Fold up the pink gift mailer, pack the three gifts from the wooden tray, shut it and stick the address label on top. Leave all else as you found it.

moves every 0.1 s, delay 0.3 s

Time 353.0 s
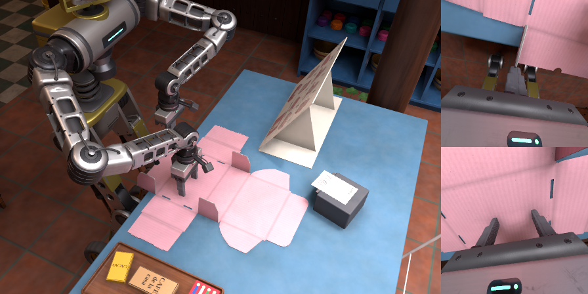C544 R476756465500600500456500410069e421684421 L459748515500600500454500411000e502674570

L508494495
L509490495500501500500
L514486493e503485501
L519484490e503483501
L523484487e502487501
L526487486
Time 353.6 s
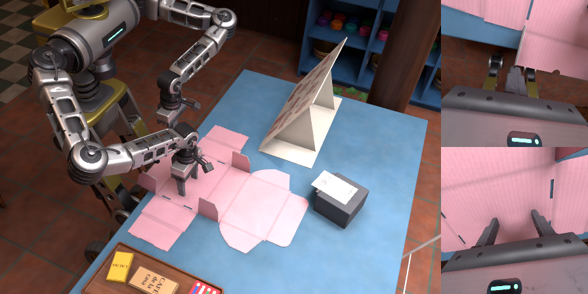C544 R476756465500600500456500410069e421684421 L461746514499600500453500412000e503672570

L528492485
L529496485
L529502486
L527507486
L524510488
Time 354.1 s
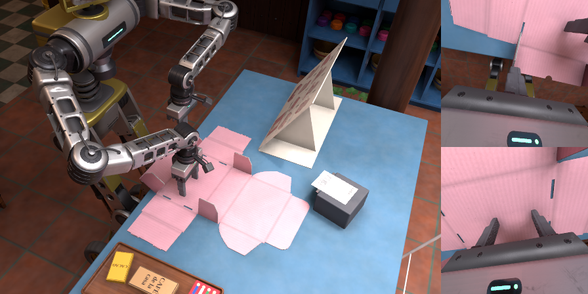C544 R476756465501600500456500410069e421684421 L471737509499600501453500412000e504665571

L520511490
L512513494
hold
L499497502
R498510500 L497485501501500501510e501489500
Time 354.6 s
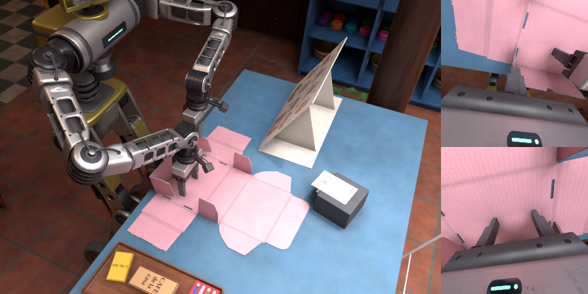C544 R476756465501600500456500410069e421684421 L483737502500600500453500412000e504666569

R498498499 L502485492
R498483496500499500468 L505493484500500500512
R500467481500500500500 L506499480
R500459465500502500460 L504503477500500500519
R504460455500502499470 L501513477
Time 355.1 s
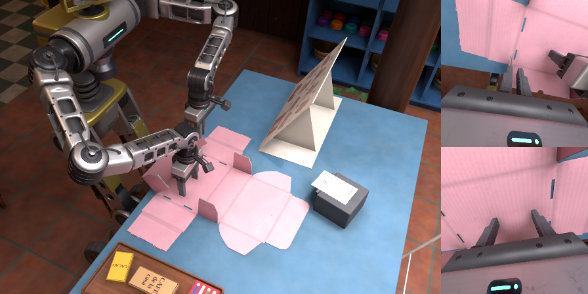C544 R476756465500600500456500410069e421683421 L485734500500600500453500412010e504663568

R511465453499502498483 L497522478500500500518
R530477456497502495500e501484497 L493528480
R547489460495501491500e514491504 L491530482499500500511
R556498463494500489500e524498510 L492530485
R554505468494500490500 L494527489
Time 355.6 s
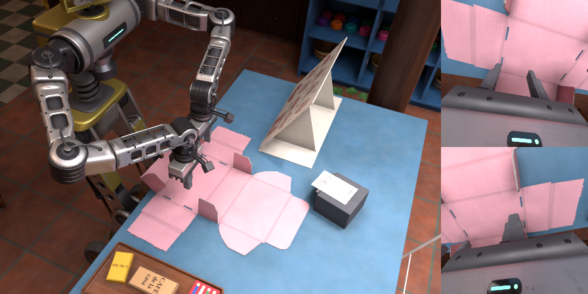C544 R478736447502600499454500411000e413673414 L486738489499600501453500412059e500667557

R535519480496500493500 L497521494
R515532492498500496500 L499517498
R503535499 L500514500
R499529501 L500512500
R494516504 L500510500
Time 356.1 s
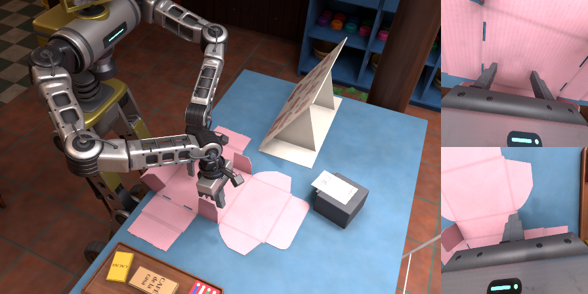C544 R501735430516598492453500412000e423673419 L483751482499600500453500412070e495676550

R491504506 L500511500500500500500
R490495505499500499500 L500512500
R489491505
R486488507499500500500
R482485509499500499500
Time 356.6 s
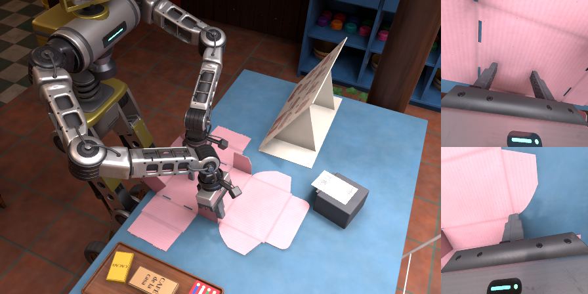C544 R501747430519598490453501412000e422678420 L482756482500600500453500412070e494678549

R477487512e483491490
R474490514500500500500e483492491
R473495514500500500500e482495492
R472500514500500500500
R473504514500500500500
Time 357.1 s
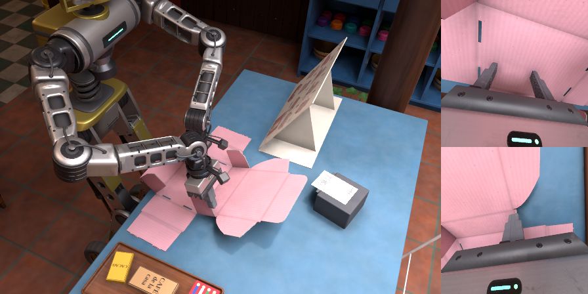C544 R494738434524596487453500412000e415674415 L482756482500600500453500412070e494678549

R475508513500500500500
R478512511500500500500
R481514509
R488517505500500501500
R496518501
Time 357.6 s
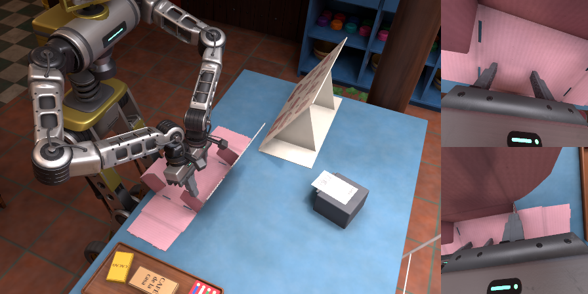C544 R481736441528595486453500412000e406673411 L482756482500600500453500412070e494678549

R500516498
hold
hold
L500497500500500501497e503493501
L499481502500500501463
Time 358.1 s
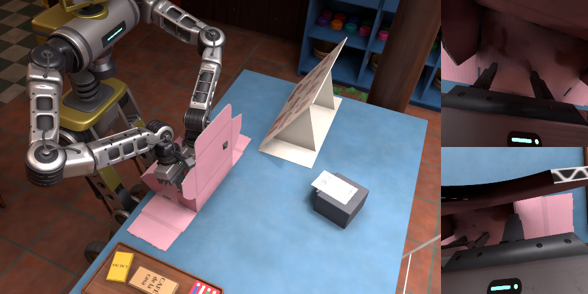C544 R476739444529595485453500412000e403674411 L482756482500600500453500412070e493678549

L496465508500500500500
L493459518500501500460
L489461526500502500460
L485465533501502501460
L480474542501501501500e513481532
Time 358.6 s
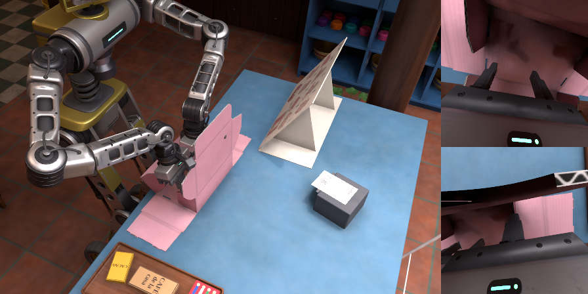C544 R476739444528595485453500412000e403674411 L481748484500600500453500412070e496673551

L478484546e511485533
L488498539
L502508526
L513512509
L518512495
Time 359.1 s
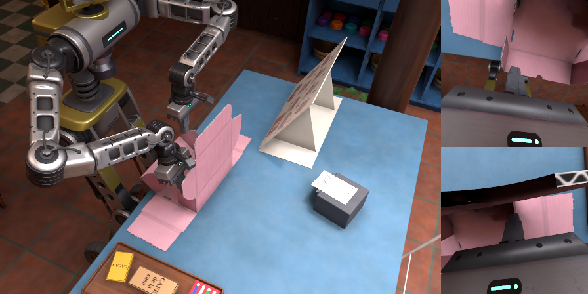C544 R476739444528595485453500412000e403674411 L471731505500600499451499413000e503662566

L521508488
L522505487
L522506487
L520509487
L518512488
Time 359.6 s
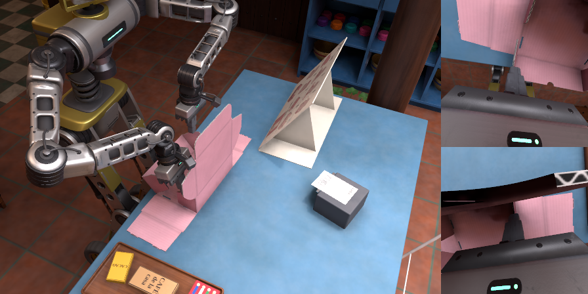C544 R476739444528595485453500412000e403674411 L478736507500600500451500413000e504664572

L517514490
L516510490
L516506489
L519506488e498500491
L519510489
